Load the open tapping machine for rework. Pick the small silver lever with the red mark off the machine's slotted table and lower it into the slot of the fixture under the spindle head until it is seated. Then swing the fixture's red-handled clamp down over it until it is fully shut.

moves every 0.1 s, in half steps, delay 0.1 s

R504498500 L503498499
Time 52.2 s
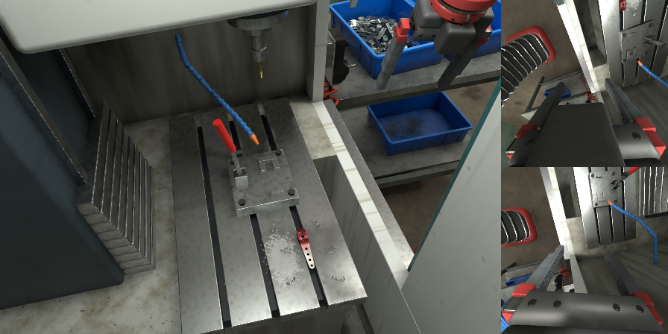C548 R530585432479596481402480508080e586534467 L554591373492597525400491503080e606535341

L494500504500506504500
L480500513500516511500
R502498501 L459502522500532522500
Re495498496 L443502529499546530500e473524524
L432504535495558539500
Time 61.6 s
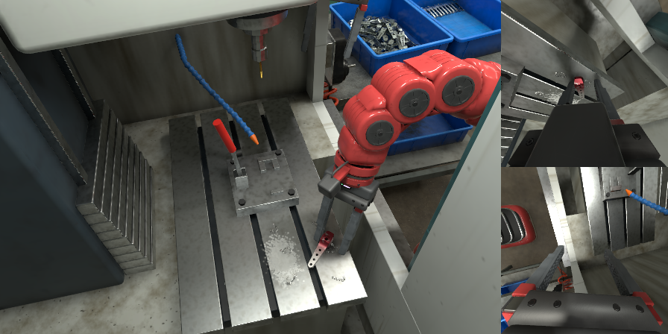C548 R530613432479596481402480508080e586562467 L524651340479593471581500442038e587593364

hold
hold
hold
L504498500
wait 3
L494496504500500500495
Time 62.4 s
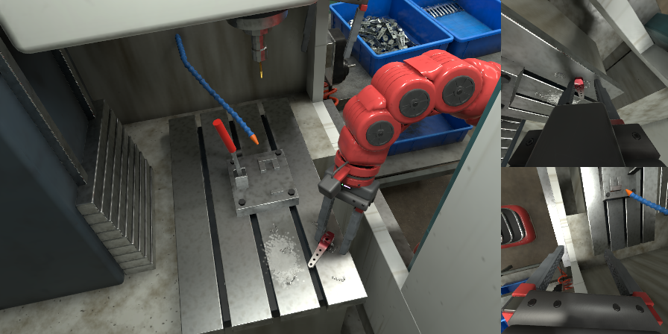C548 R530613432479596481402480508080e586562467 L524651340479593471581500442038e588593364

L488494508500500500462
L490492509
hold
hold
hold
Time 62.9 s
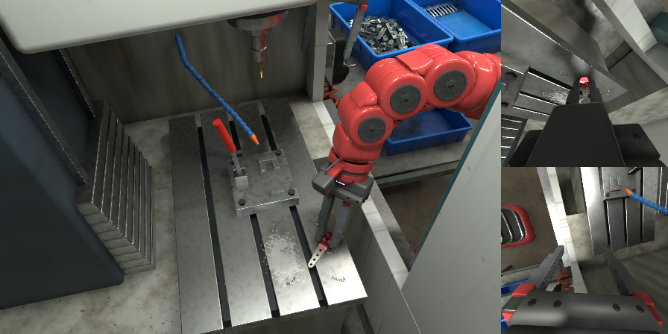C548 R530613432479596481402480508080e586562467 L522650341480593471582499442017e586589364

hold
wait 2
L502480501501498503500
L501460503505492504500
L498446506511472515500
L497444507520448525500
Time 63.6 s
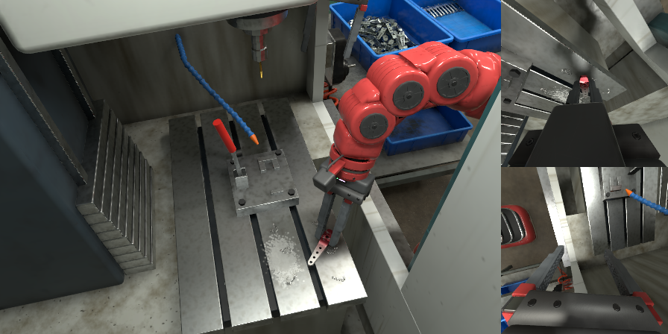C548 R530613432479596481402480508080e586562467 L522648341479593471582501443017e586589364

L495450513528428533500
L491454516532420534500
L488460519536416534500
L486464518539416533500
L487470523541414532500
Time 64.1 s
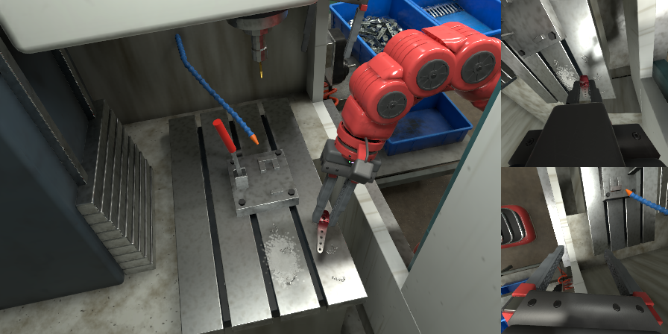C548 R530613432479596481402480508080e586562467 L520637344470593478595529495017e587589364

L487474523542414530500
L485476526545416529500
L483480526546416525500
L483484526549416524500
L483488526550416520500
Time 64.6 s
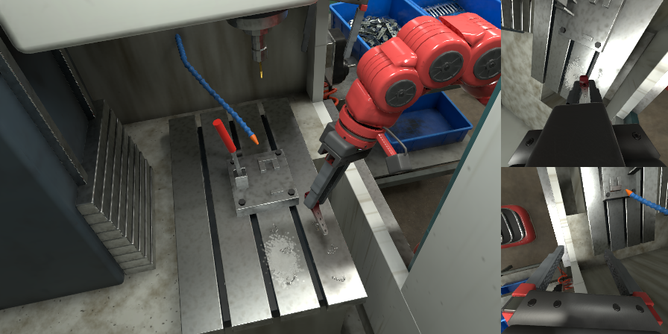C548 R530613432479596481402480508080e586562467 L516631350461591486567538564017e588588364

L484490528551416518500
L484492528552418516500
L484494528555418513500
L482498529556418511500
L482500529556418510500
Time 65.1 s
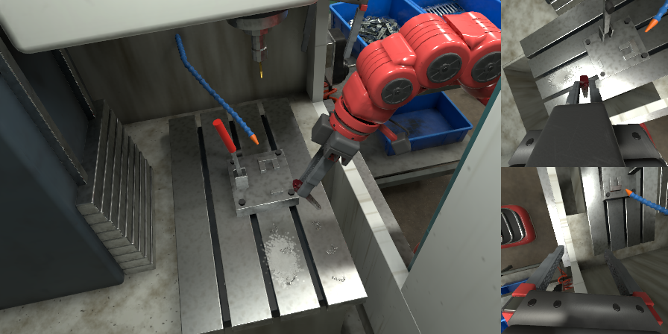C548 R530613432479596481402480508080e586562467 L512630356455589495507509599017e588588364

L482500529555418507500
L482500529557418503500
L482504529559418502500
L484508530560420500500
L483512528559420498500
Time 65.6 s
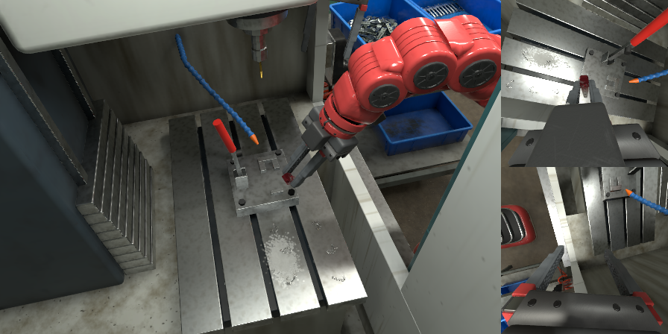C548 R530613432479596481402480508080e586562467 L507631363452588504447467578017e587587364

L483514528558420495500
L484518528559422493500
L487520521552428493500
L489520517546440493500
L494520510535454493500e493482506
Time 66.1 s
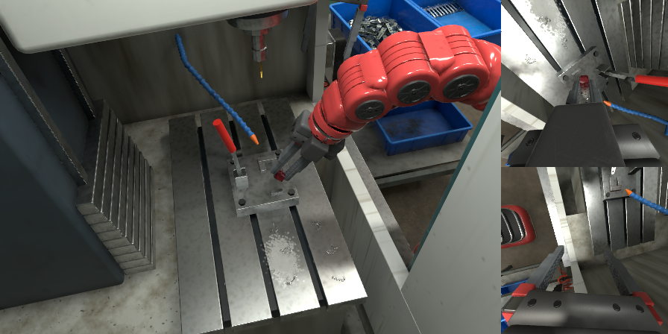C548 R530613432479596481402480508080e586562467 L502635370450586513415449514017e586587365

L495514507526468495500e491482505
L501508503514482497500e497486503
hold
hold
hold
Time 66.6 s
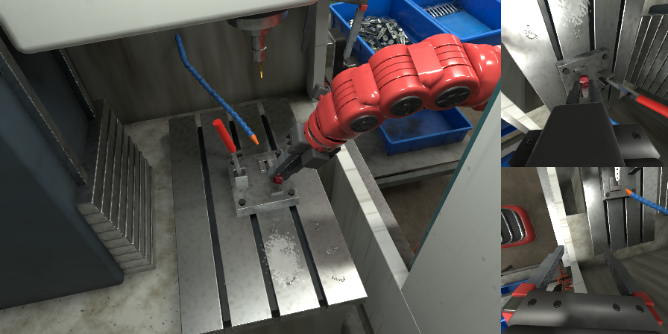C548 R530613432479596481402480508080e586562467 L501639371450585517413453484017e585585365

L500502500500496500500
L499508504501494498500
L500508504501494496500
L503508503501496496500
hold
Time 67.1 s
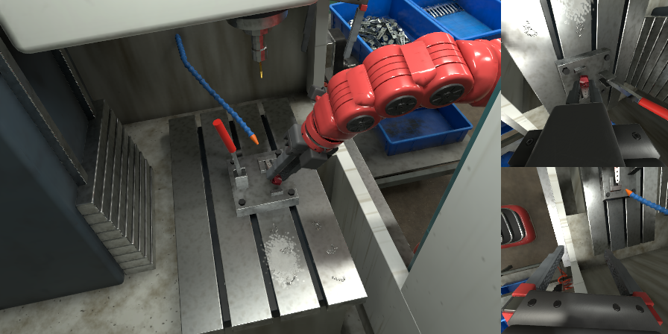C548 R530613432479596481402480508080e586562467 L500640372451586516413454481017e584584367

hold
hold
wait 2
L506496500
hold
hold
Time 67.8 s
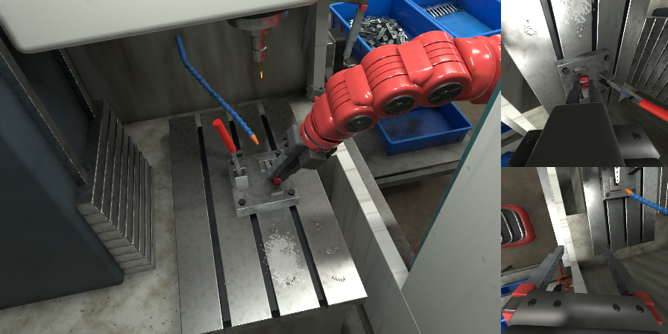C548 R530613432479596481402480508080e586562467 L500640372451586516413454480017e584582367

hold
L507498499499500502500
L509498499497502501500
L508502501
L507506503
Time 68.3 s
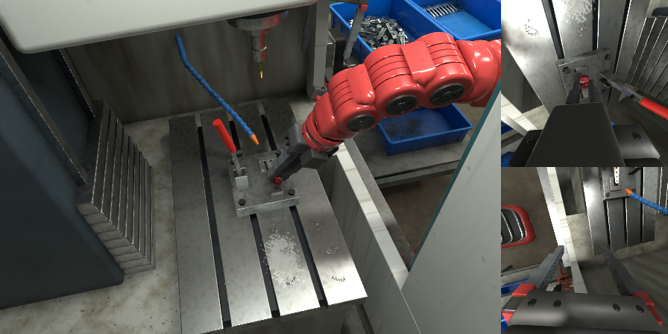C548 R530613432479596481402480508080e586562467 L501640372450585516414453481017e585585367

L504508506
L503506510502500501500
L501504507504500501500
L504504501508500501500
L506506500510500502500
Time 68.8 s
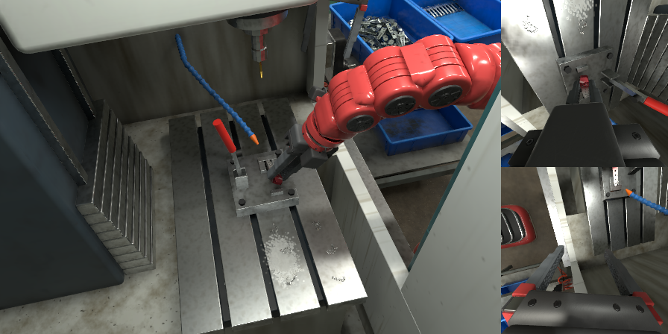C548 R530613432479596481402480508080e586562467 L501642373450585516414453481017e585587368

L506506500508500501500
L506504500506500500500
hold
L506500502
hold
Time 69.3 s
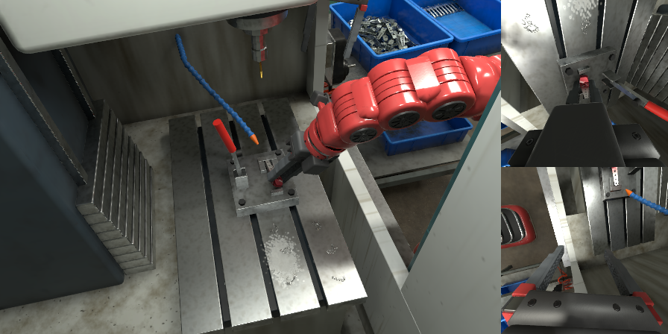C548 R530613432479596481402480508080e586562467 L501643373449583521415453477017e586589365

hold
L506500502500502500510
L506500502500502500506
hold
hold
L504500500499502497506
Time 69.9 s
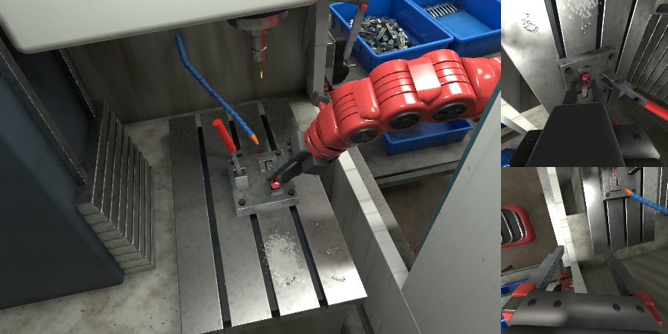C548 R530613432479596481402480508080e586562467 L501643373449583521415453478025e586590365

L501496498
L501494498
L505494498
L505492498
L505492498
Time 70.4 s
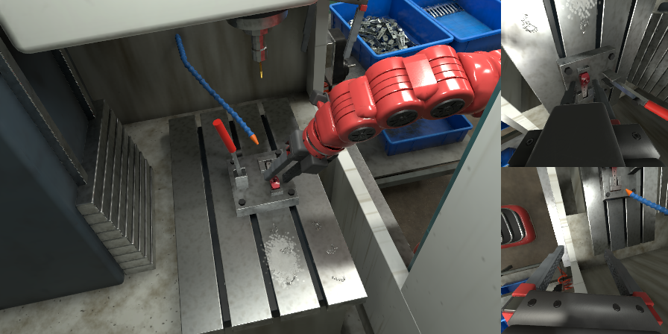C548 R530613432479596481402480508080e586562467 L501643373450584521414454479031e585587365

hold
hold
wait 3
L503496499
hold
hold
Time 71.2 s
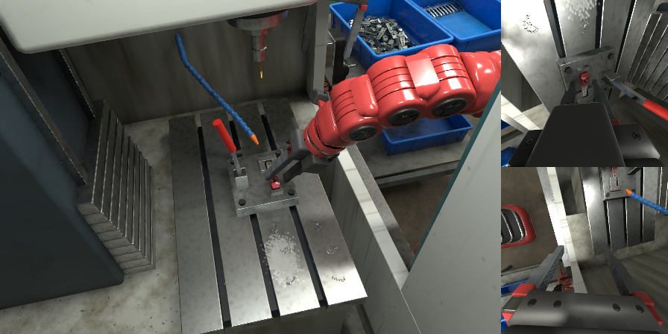C548 R530613432479596481402480508080e586562467 L501642373450584521414454479031e585587365

hold
L510484496
L516470491499500504500
L520452488487512512500
L518442488472524521500
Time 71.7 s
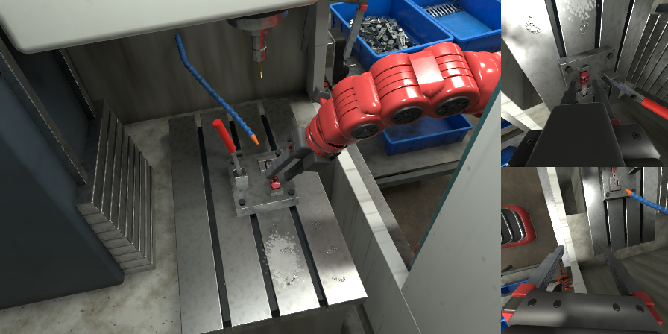C548 R530613432479596481402480508080e586562467 L502640373450584521414454479031e586588365

L512440492457536528500
L502440494446544532500
L493444497439548534500
L486446497435548534500
L483448500431546533500
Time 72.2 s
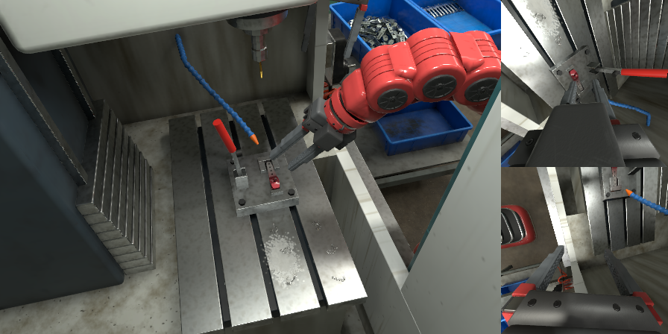C548 R530613432479596481402480508080e586562467 L503627371437577510426436520031e592596366

L477448504428542529500
L474448507426540529500
L471452508425538526503
L465452506424536524500
L463454507423532521500
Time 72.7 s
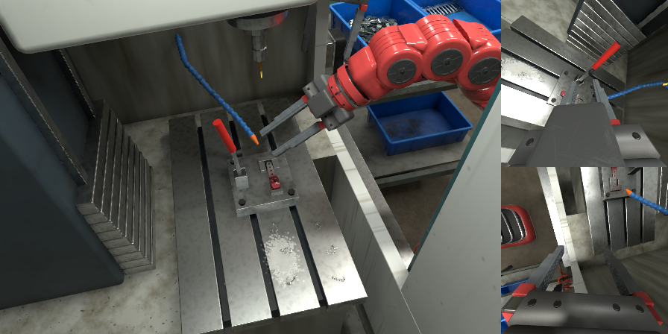C548 R530613432479596481402480508080e586562467 L498616372421561495456449574033e594601374

L460456508428526519500
L464464509438522516500
L469470507452516513500
L475480503466510510500
L485488500481504505500
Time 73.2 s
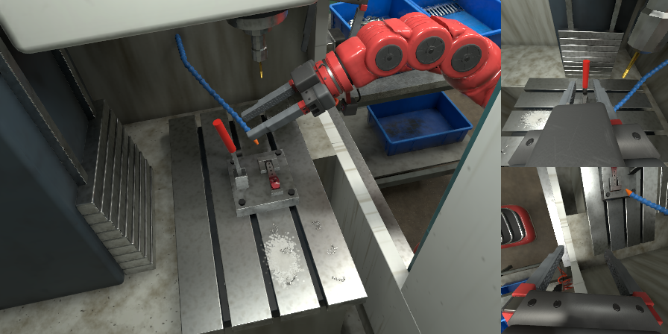C548 R530613432479596481402480508080e586562467 L489607374412544484479491597034e594601382

L492490499490502503500
hold
hold
hold
L487504495501500503495
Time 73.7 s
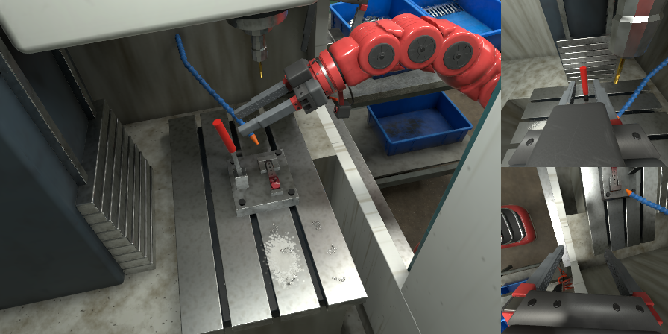C548 R530613432479596481402480508080e586562467 L486606374410541482481500598034e593600384

L469512492
L457516489500500500500
L459518490
L468512494
L481508494
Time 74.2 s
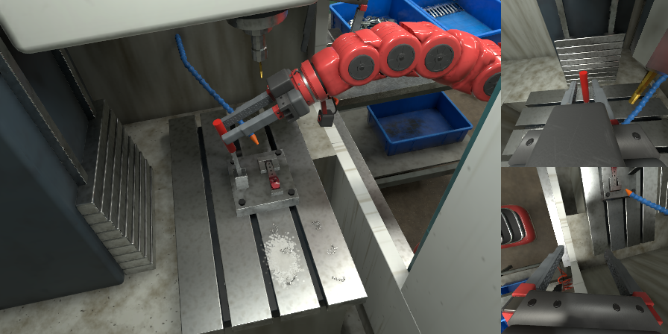C548 R530613432479596481402480508080e586562467 L478610372410541482481500598029e589595385

L491502496
hold
hold
L503496497500500500493
hold
hold
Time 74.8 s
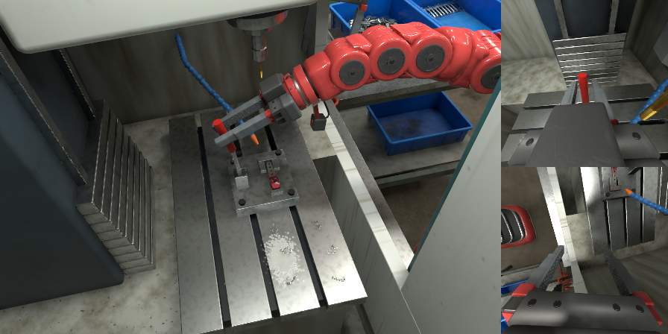C548 R530613432479596481402480508080e586562467 L476611372410541482481500598029e587591386

hold
L504498500500500500493
hold
L504498500502500501494
hold
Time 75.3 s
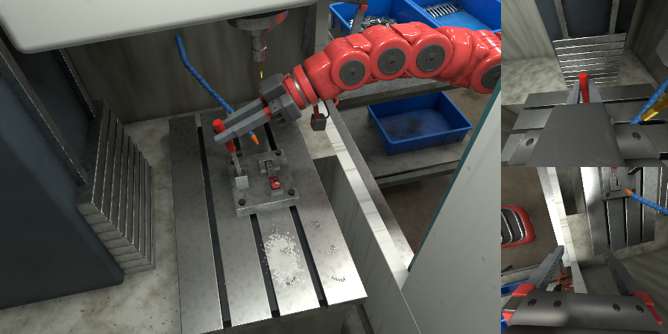C548 R530613432479596481402480508080e586562467 L476611372410541482481500598015e587591386

L506498500
L519496501
L537496504
L559498508500500500500e538554496
L575502513
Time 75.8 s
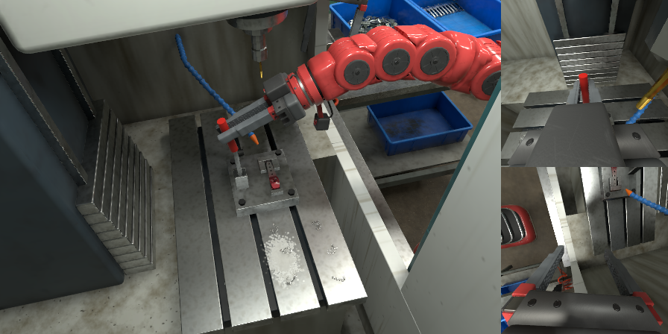C548 R530613432479596481402480508080e586562467 L478610372410540483481500598015e589595385

L587514515500500500504
L588526516
L588542516
L583554514501500498500
L573564512
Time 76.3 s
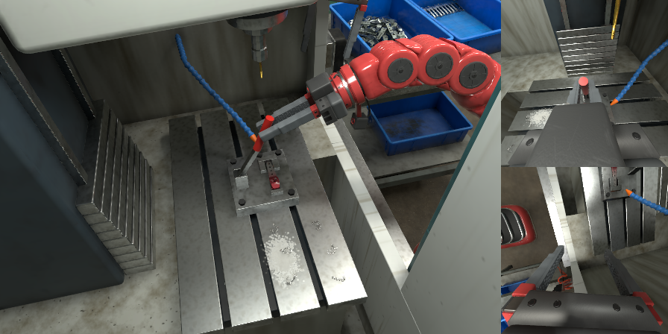C548 R530613432479596481402481508080e586562467 L496615376409538482481500598015e602613380

L560572511
L546576508
L535576505501500498500
L523572503
L513558501
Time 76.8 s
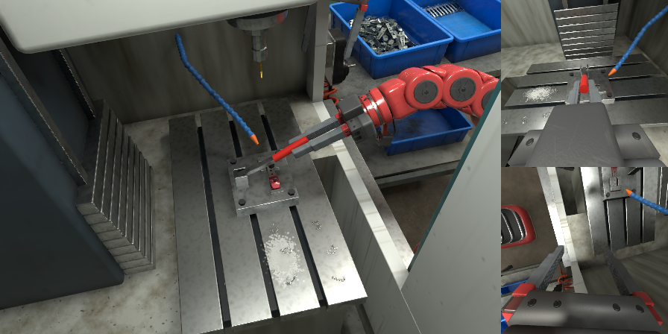C548 R530613432479596481402480508080e586562467 L510630379409538482481500598015e613629376

L504538500
hold
hold
L499500497
hold
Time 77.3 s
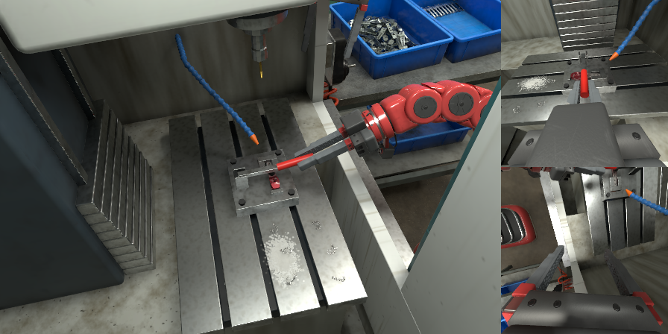C548 R530613432479596481402480508080e585562467 L512638379410539482481500598015e616633376

L499500497500500500513
hold
hold
hold
L503494497500500500510
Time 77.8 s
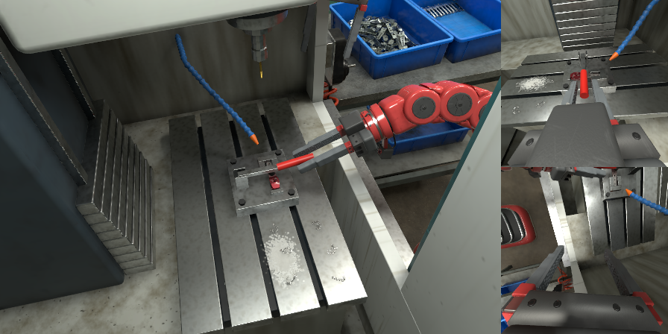C548 R530613432479596481402480508080e585562467 L511639379410539482481500598028e616633376

L509484499
L513470499501500496508
L517450500503500486500
L516432502505500476509
L512428503506500468500
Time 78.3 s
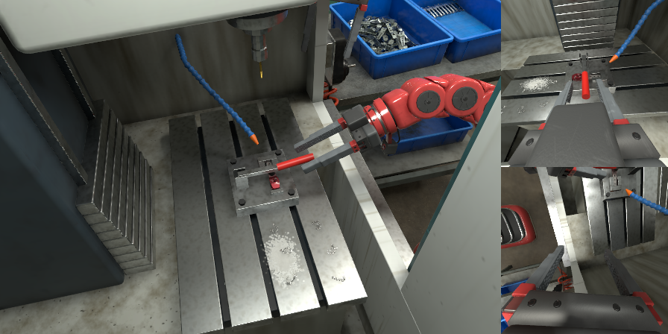C548 R530613432479596481402480508080e586562467 L513635379411542482481500598046e615630376

L506434500508500462508
L503444499508500458500
L499448497509500456508
L498452499507500462500
L500464500506500468500
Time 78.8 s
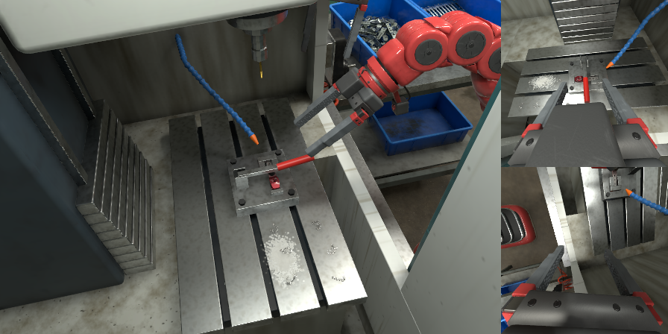C548 R530613432479596481402480508080e586562467 L513621379426566486481500598071e602607380

L502476501
L503488497503498493500
hold
hold
L503496499500500500500
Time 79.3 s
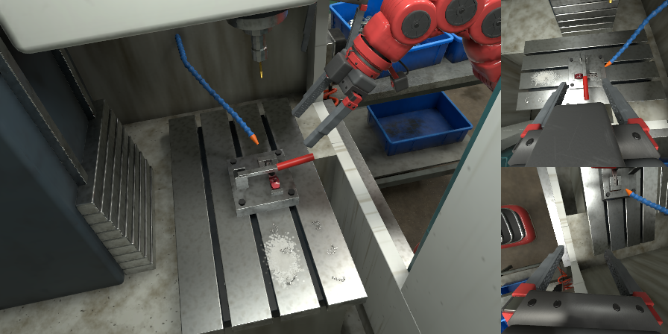C548 R530613432479596481402480508080e586562467 L513617379437576488481500598071e596594383

hold
hold
hold
hold
hold
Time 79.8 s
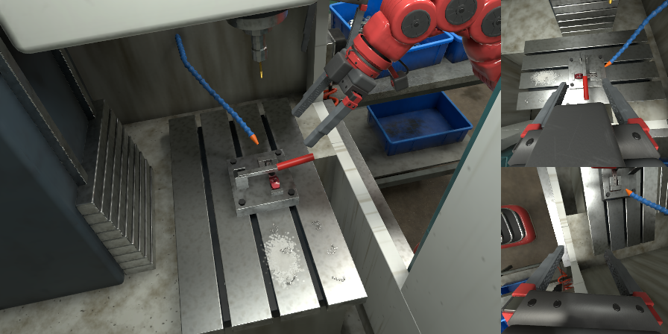C548 R530613432479596481402480508080e586562467 L513616379437577488481500598071e596593383

hold
hold
hold
hold
hold
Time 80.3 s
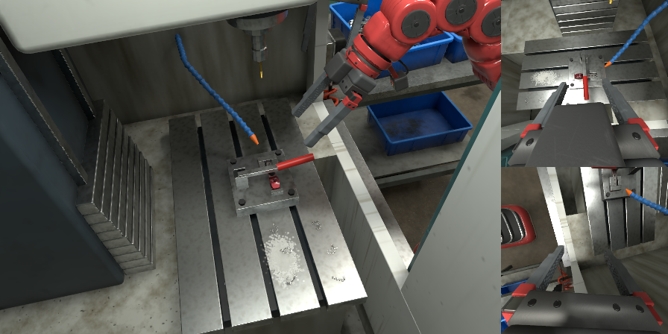C548 R530613432479596481402480508080e586562467 L513616379437576488481500598071e596593383

done
